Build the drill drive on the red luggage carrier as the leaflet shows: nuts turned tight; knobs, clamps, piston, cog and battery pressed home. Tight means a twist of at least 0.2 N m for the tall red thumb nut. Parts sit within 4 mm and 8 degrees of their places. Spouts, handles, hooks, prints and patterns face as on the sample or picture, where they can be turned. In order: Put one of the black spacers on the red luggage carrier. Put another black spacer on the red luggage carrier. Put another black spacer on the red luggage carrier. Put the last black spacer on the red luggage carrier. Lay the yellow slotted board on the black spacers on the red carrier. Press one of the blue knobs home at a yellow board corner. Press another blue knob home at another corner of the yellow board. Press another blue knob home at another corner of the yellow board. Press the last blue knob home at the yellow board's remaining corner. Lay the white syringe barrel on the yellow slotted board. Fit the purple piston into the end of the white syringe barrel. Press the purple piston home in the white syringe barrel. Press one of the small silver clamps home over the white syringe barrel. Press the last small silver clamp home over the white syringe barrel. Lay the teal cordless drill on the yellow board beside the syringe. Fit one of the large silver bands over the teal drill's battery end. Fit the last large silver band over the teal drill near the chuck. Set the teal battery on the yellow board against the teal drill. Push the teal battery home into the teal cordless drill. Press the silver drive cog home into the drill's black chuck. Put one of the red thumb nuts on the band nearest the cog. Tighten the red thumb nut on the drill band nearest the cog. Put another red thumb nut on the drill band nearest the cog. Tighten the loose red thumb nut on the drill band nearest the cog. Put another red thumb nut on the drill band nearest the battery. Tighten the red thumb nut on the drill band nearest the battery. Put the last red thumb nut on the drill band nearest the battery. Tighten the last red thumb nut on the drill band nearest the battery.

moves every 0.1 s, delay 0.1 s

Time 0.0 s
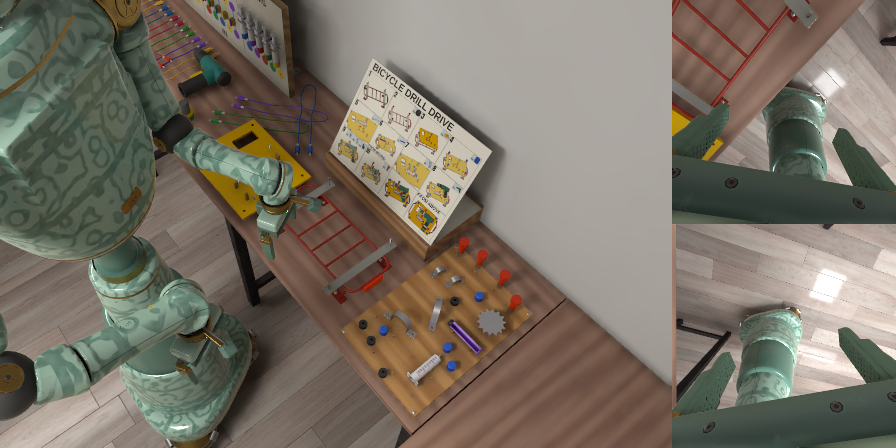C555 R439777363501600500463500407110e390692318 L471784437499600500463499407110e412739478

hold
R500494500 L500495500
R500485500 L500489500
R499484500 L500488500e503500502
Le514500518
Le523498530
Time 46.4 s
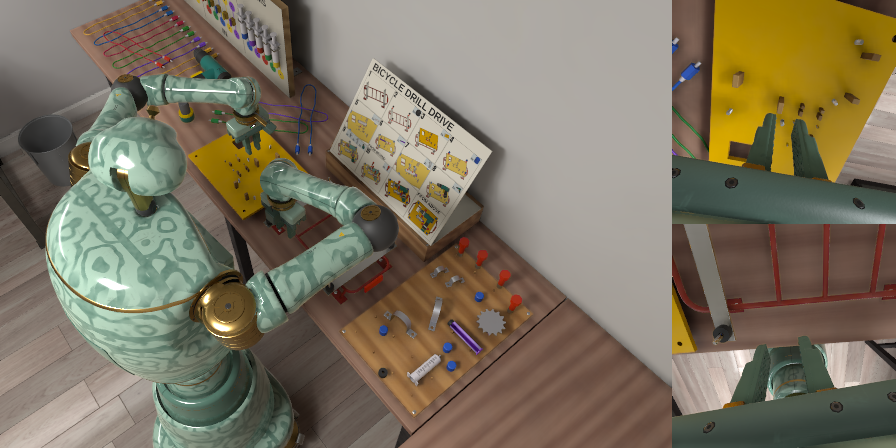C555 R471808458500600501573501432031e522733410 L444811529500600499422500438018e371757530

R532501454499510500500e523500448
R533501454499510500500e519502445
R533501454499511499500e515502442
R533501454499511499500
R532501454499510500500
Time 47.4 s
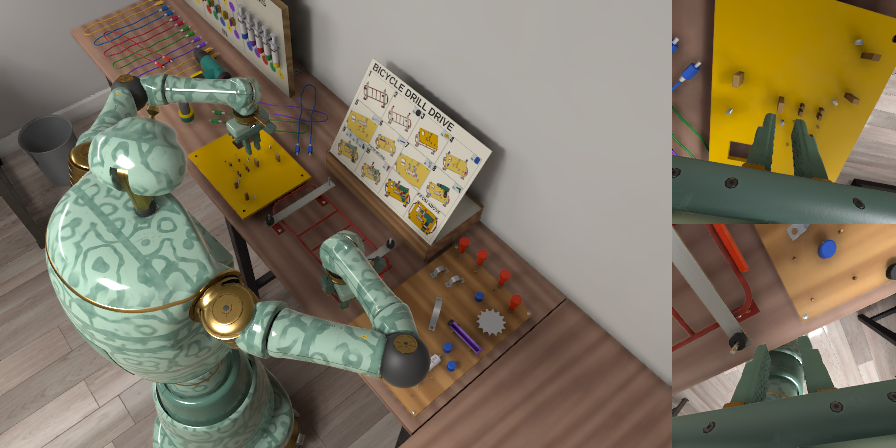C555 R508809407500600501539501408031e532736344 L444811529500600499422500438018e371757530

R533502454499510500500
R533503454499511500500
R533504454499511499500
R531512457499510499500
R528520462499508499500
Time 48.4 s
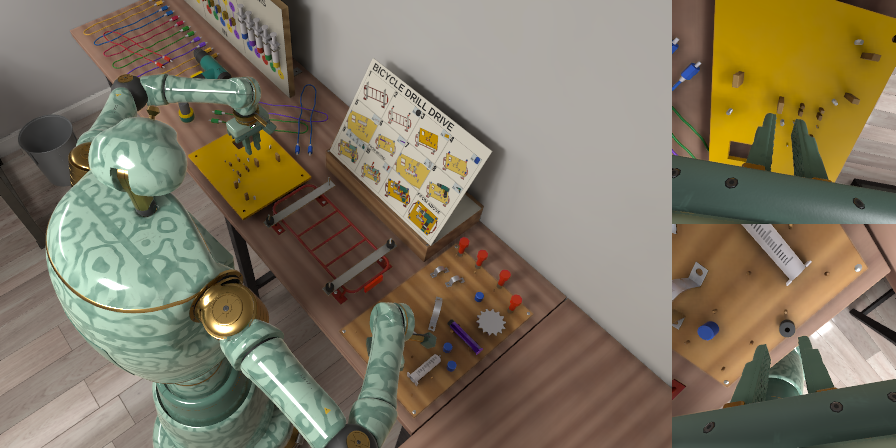C555 R531820375500600500515500401031e509747308 L444811529500600500422500438018e371757530

R500500499
hold
R500503499
R500508499
R500515498
R500521497
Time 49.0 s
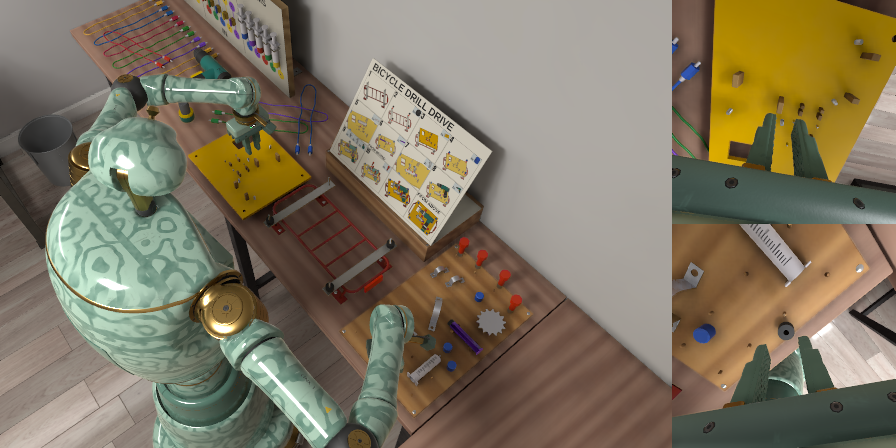C555 R531822374501600500515499401031e509746308 L444811529500600500422500438018e371757530

R499524497
R500523498
R500517499
R500511500
hold
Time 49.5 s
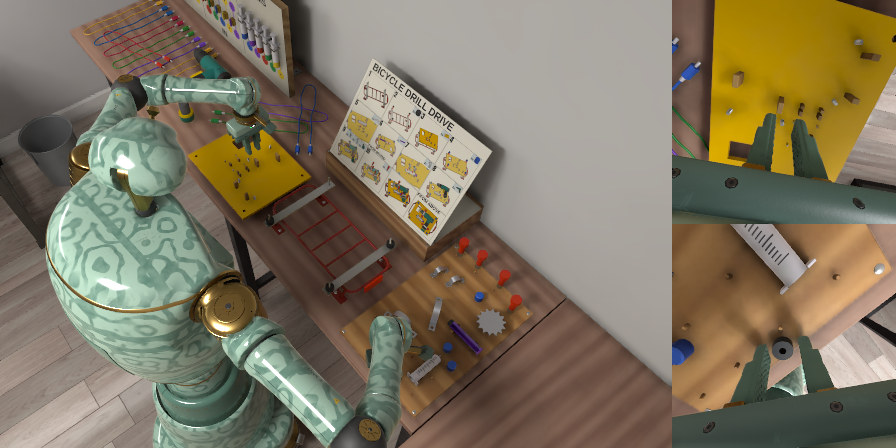C555 R532834373501600499515499401031e512746311 L444811529500600500422500438018e371757530

hold
hold
R499500500500500501480
hold
hold
hold
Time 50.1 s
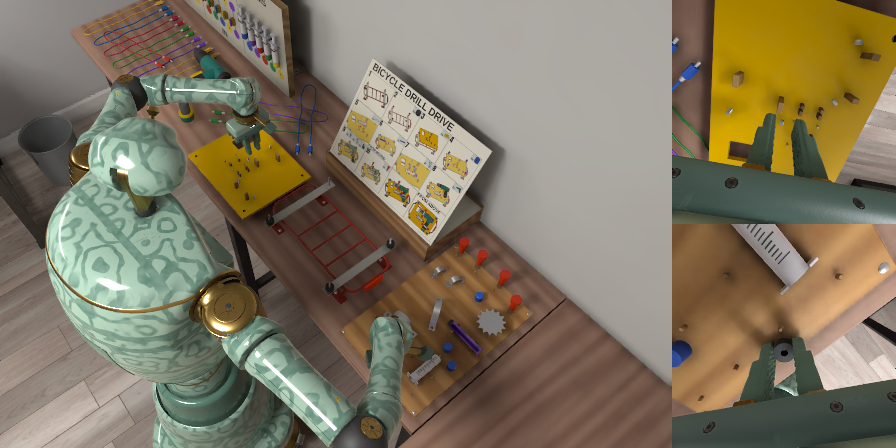C555 R531834373500600499515500401020e513746312 L444811529500600500422500438018e371757530

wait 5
R500500501
hold
hold
hold
R500492499
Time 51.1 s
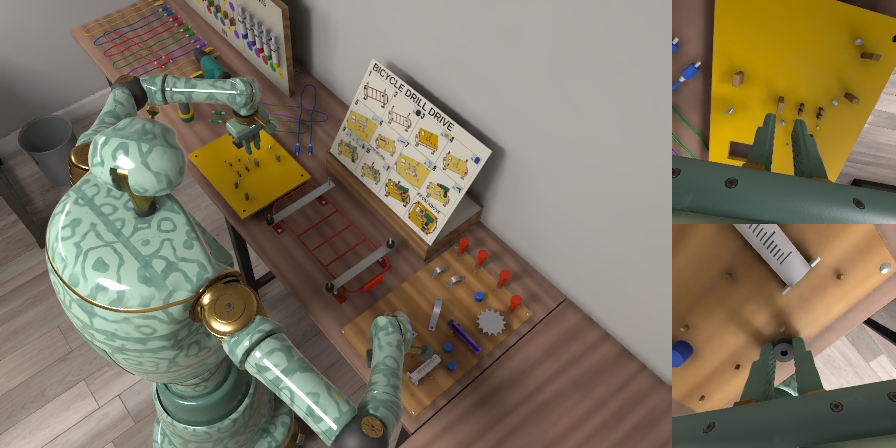C555 R531834374500600499515499401020e513746312 L444811529500600500422500438018e371757530

R499483501
R497471508
R495463518
R492467533
R489478545
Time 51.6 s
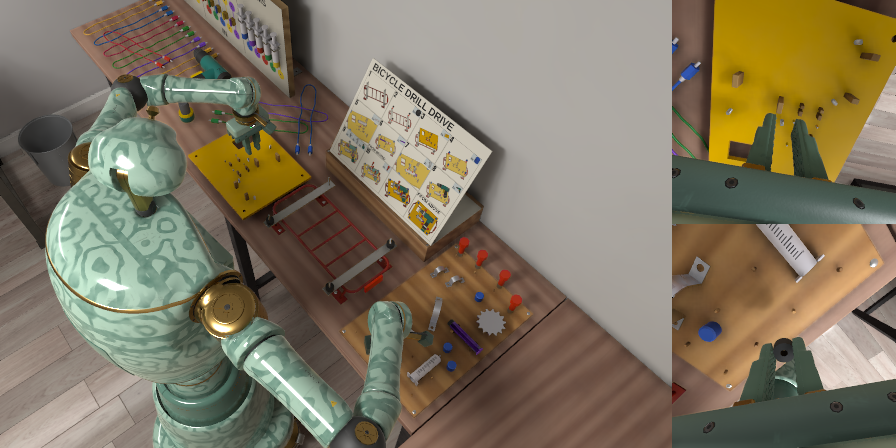C555 R530821379500600500515500401020e512745311 L444811529500600500422500438018e371757530

R487488552
R486493554
R486495554
R486496553
R487497554
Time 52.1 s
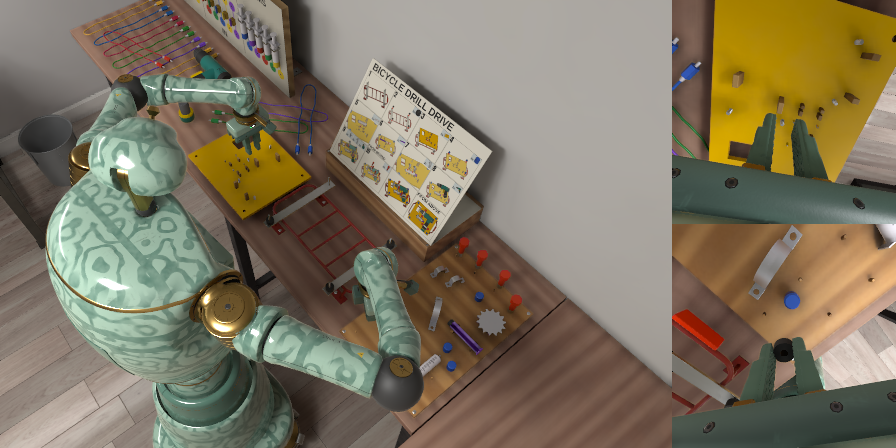C555 R523816407500600499515499401020e529740335 L444811529500600500422500438018e371757530

R487497554
R487496553
R487496554
R487496553
R486496554
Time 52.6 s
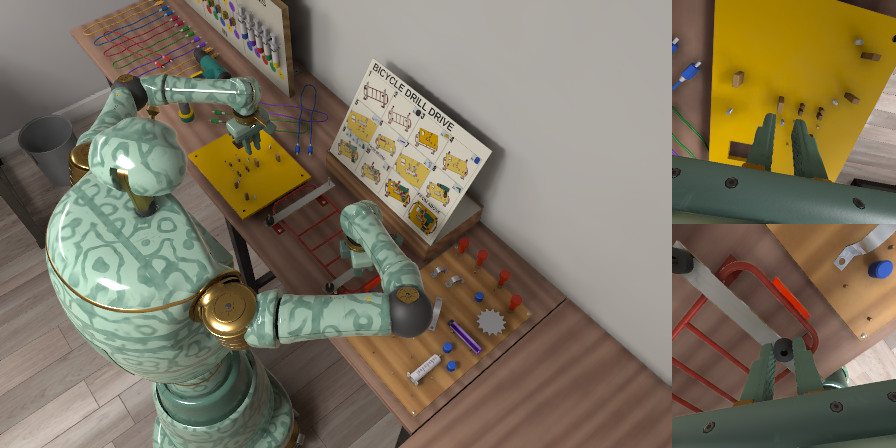C555 R516814436500600499515499401020e535737367 L444811529500600500422500438018e371757530

R487496554
R488497554
R488496554
R487496554
R487496554
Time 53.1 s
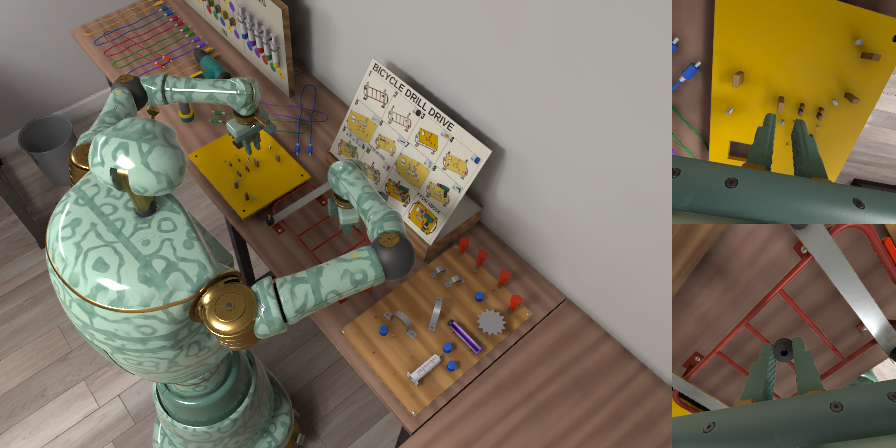C555 R509812465499600499515499401020e530737396 L444811529500600500422500438018e371757530

R488497554
R488497555501500499500
R488496554
R489497553
R490499548
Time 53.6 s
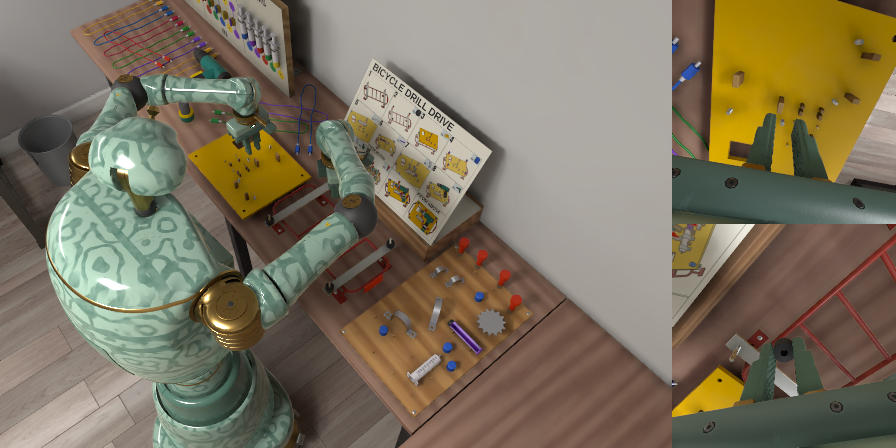C555 R501811494499600499515499401020e513740422 L444811529500600500422500438018e371757530

R493503534
R497506520
R501504508
R502501502
hold
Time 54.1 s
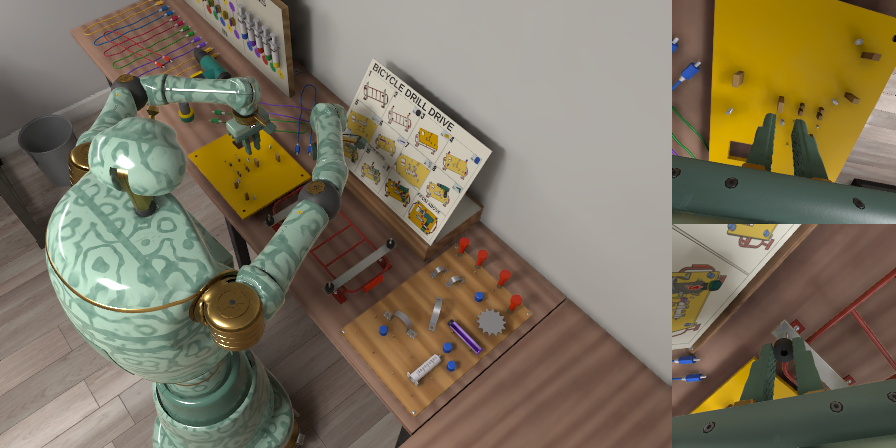C555 R498812507500600499515500401020e494747436 L444811529500600500422500438018e371757530

hold
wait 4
R500499499
hold
hold
R500500499
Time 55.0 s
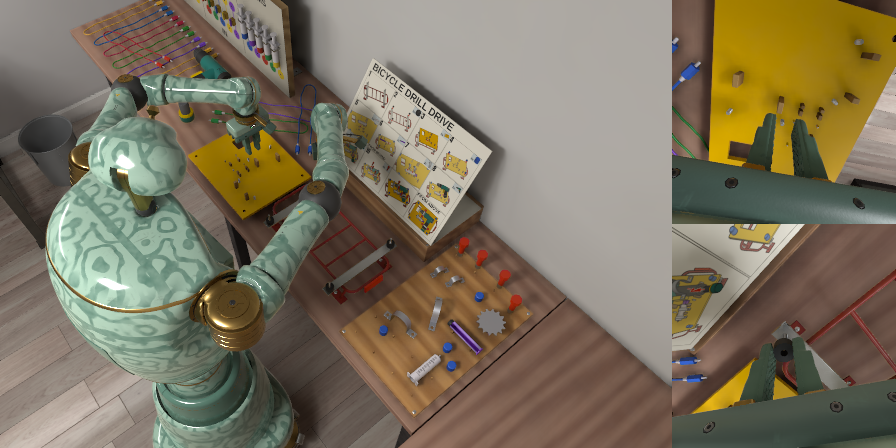C555 R499812507500600500515500401020e494747435 L444811529500600500422500438018e371757530

hold
R499500498
R499501498500501500500
R499502498
R499504499
R500505499
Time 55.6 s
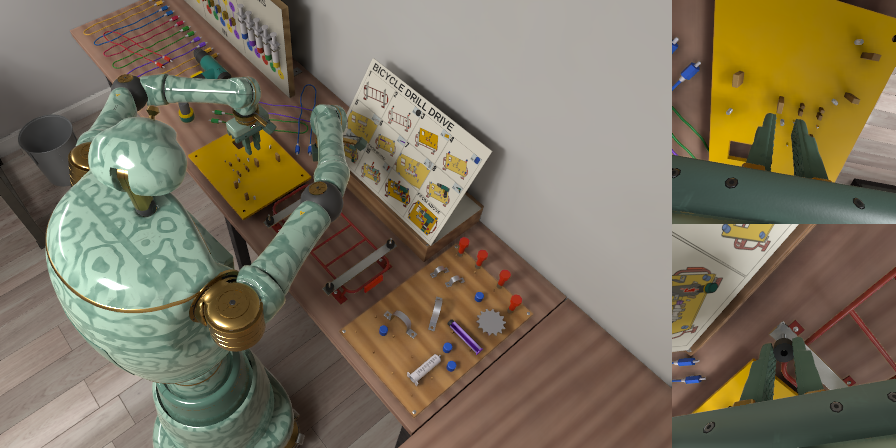C555 R498813506500600500514500401020e495747435 L444811529500600500422500438018e371757530

R500505500
R500505499
R500506499
R500506499
R500505499
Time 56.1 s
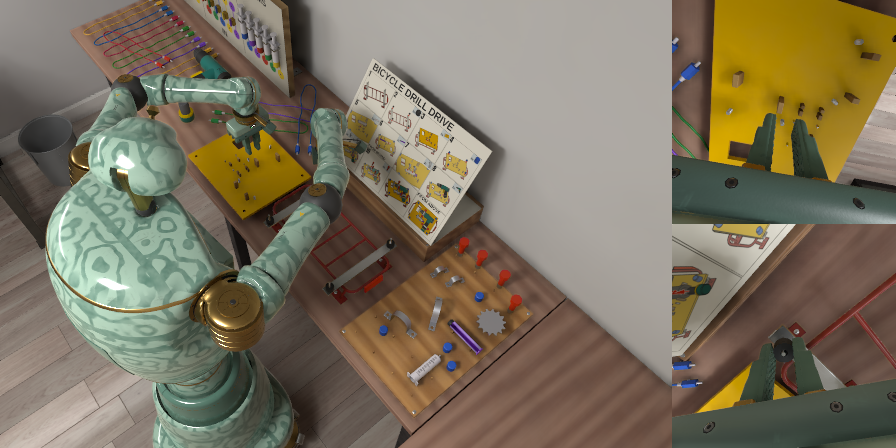C555 R498816506500600500514500401020e495748435 L444811529500600500422500438018e371757530

R500505500
R500505499
R500505499
R500505499
R500506499
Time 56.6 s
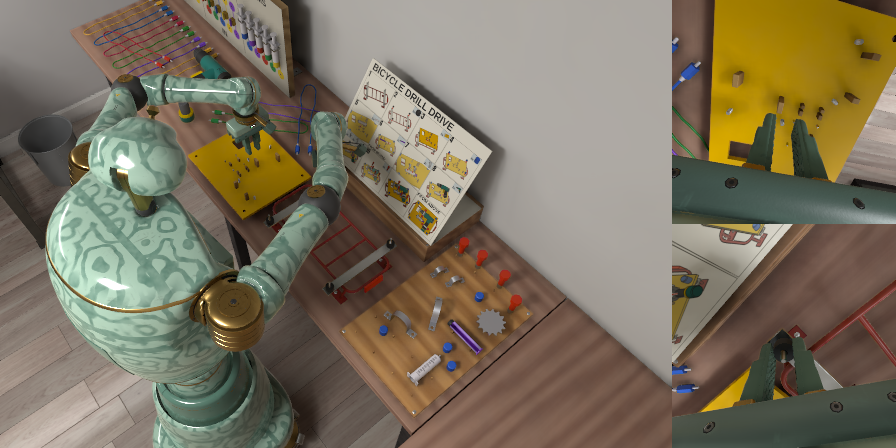C555 R498819506500600500514500401020e494750435 L444811529500600500422500438018e371757530

R500506499
R500505499
R500505499
hold
hold
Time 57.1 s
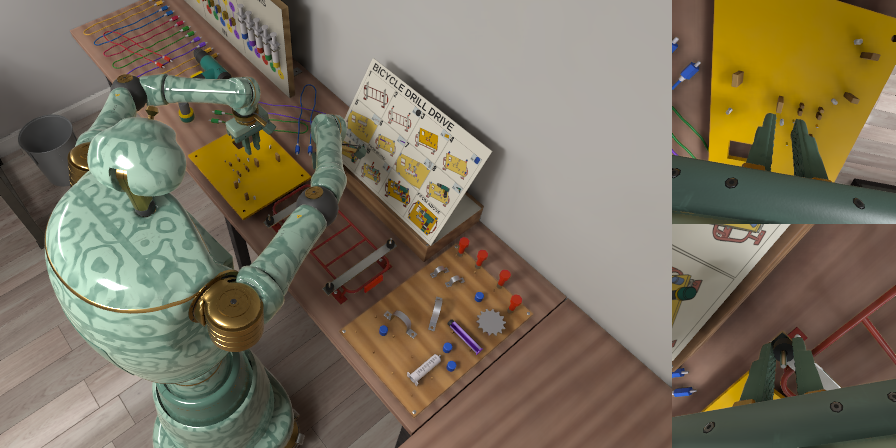C555 R498821506500600500514500401020e493752436 L444811529500600500422500438018e371757530

R500500500
hold
hold
hold
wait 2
R500500499500500500512
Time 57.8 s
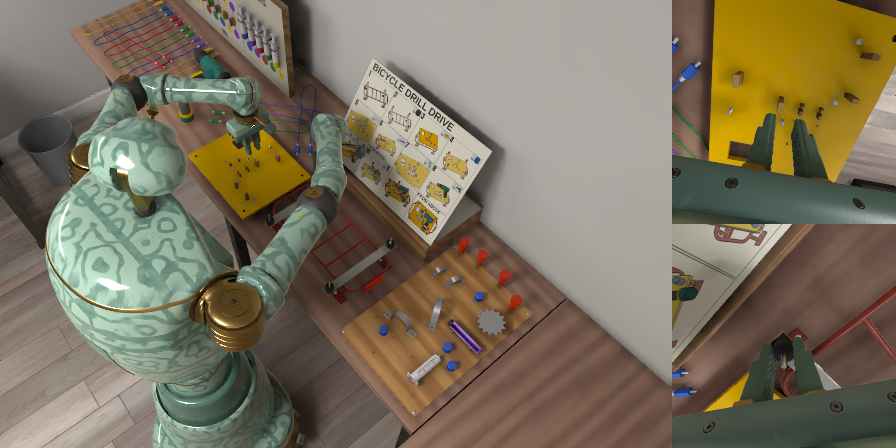C555 R498821507500600500514500401020e493752436 L444811529500600500422500438018e371757530

hold
hold
hold
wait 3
R500491499 L500504500
R500480498500499500500 L501509501
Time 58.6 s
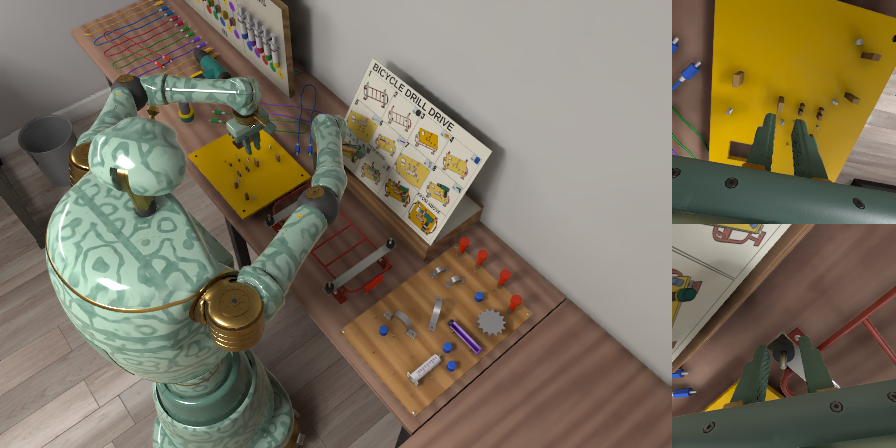C555 R498821506500600500514500401032e493752436 L444811529500600500422500438018e371757530

R503467490500496500500 L502517501
R507460479500492500500 L502525502
R511462466500488500500 L501529501
R513469457500486500500 L500527500501500500500
R514475451499485501500 L500521499
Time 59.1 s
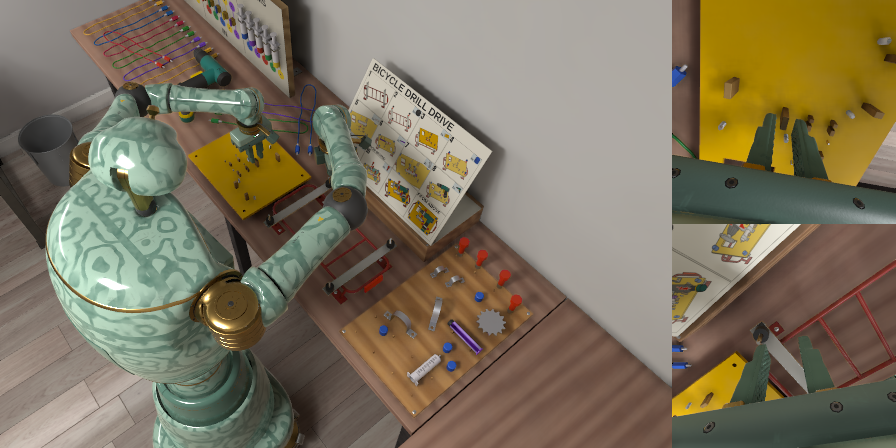C555 R502803496501600501528500404032e508741426 L445823530500600499422500438018e372763529

R515479449499484501500 L500513499501500500482
R515481449499484501500
R515482448499484500500 L499501500
R515482448499484500500
R515482448499484501500
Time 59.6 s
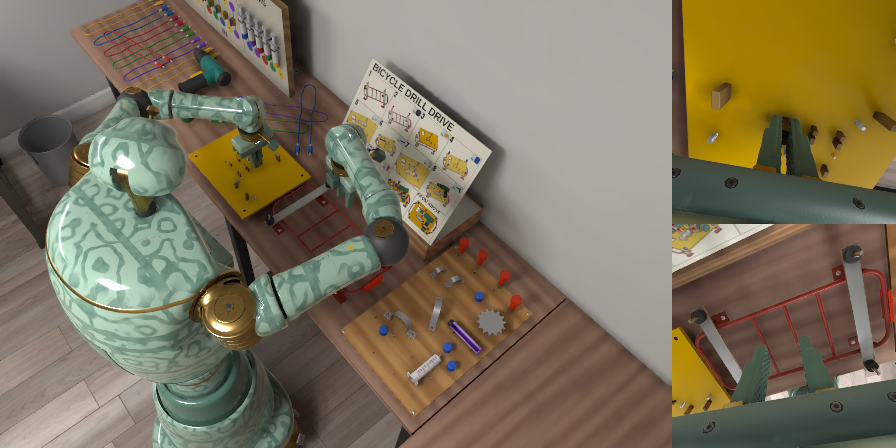C555 R510793469501600501554500416032e527733401 L445828530500600500422500438007e373766528

R516482448499484501500
R516482449499485500500
R516481449499484500500
R515482449498484500500
R515482449498484500500 L500500500500500500500
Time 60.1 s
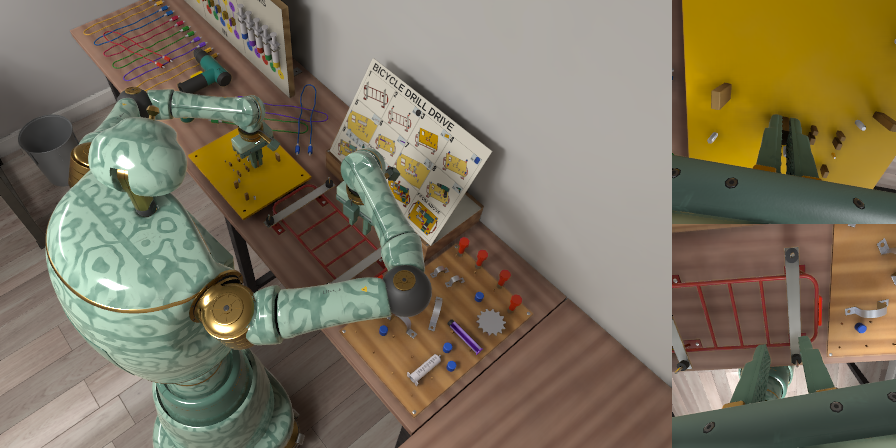C555 R518783442501600501576500435032e534729373 L445828530500600500422500438007e373766528

R515482449499484501500
R515482449499484501500
R514483453499486500500
R511487464499489500500
R507492476499492500500
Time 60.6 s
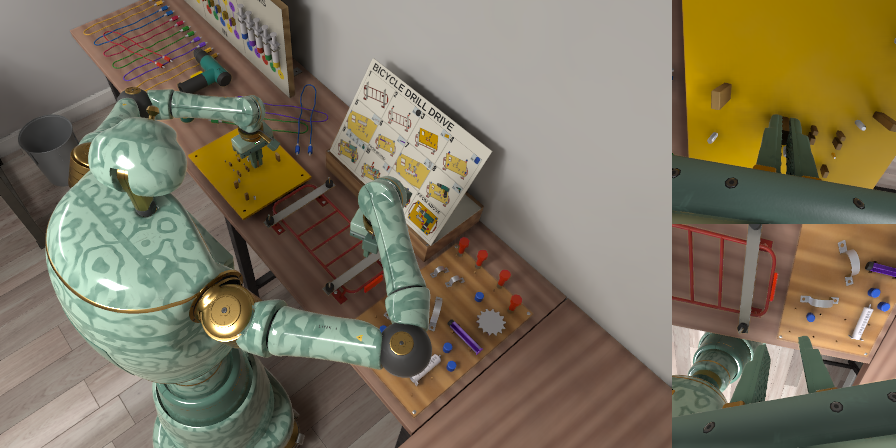C555 R526773416501600501591500458032e532730346 L445828530500600500422500438007e373766528

R504496488
R501498496
hold
hold
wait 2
L499491500
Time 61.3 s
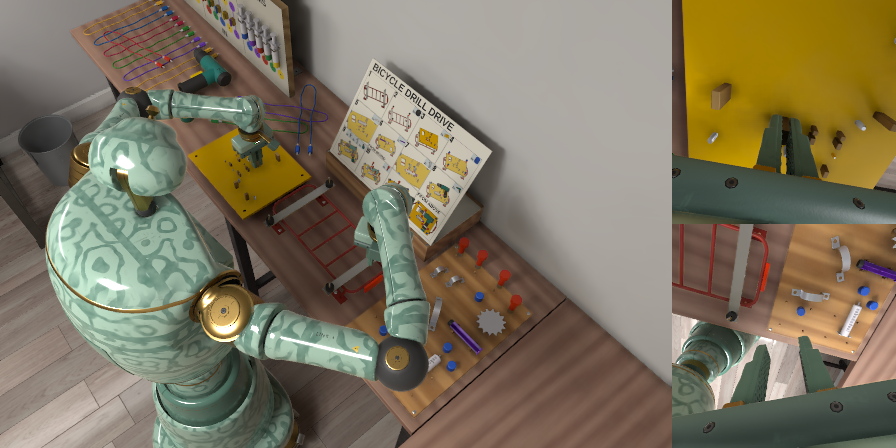C555 R527772412500600500593500463032e530730340 L445828530500600500422500438007e373766528

L500480499
L505464495
L510453489500500500500
L520456479
R500500499 L529467469
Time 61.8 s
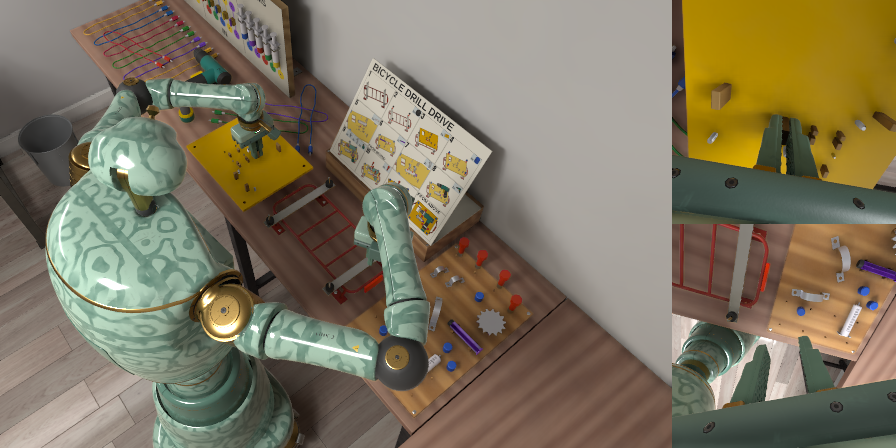C555 R527772412500600500593500463032e530730340 L448813527500600500422500438007e374760530

L535481463
L537491460
L537495459
L538495458
L538496459
